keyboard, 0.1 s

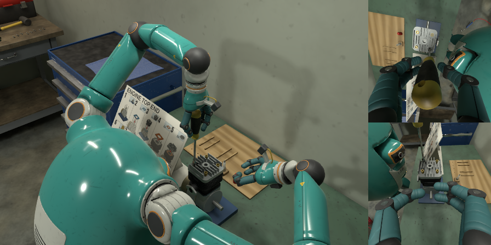R 172 730 728, -59 56 58, 71 1 70, 16, tips 0 -17 129, 12 16 130, -12 16 131. L 38 645 829, 1 100 1, -68 1 -73, 31, tips 0 25 146, 12 -24 146, -12 -24 146. Base. Camera 1017, 0 60 80, 100 0 0

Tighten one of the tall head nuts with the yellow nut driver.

L> a1 q10 x9 thumb 0 -1 0 middle 0 2 0
